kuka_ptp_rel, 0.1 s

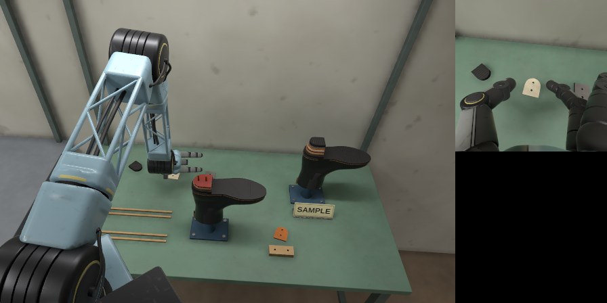R joints 44 70 3 103 -8 -37 88, 662 -495 106, 59 -39 -71, -56 -83 -1, 60, tips 0 -43 176, 30 123 158, 0 41 178, -30 123 158. Torso joints 781. Base. Camera -291 -71 1151, 58 -44 -69, -58 -82 4

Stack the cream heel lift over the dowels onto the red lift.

PTP_REL {A1 -0.89, A2 1.76, A3 -0.28, A4 -1.52, A5 3.26, A6 -0.40, A7 -0.07}
GRIP(60.2)
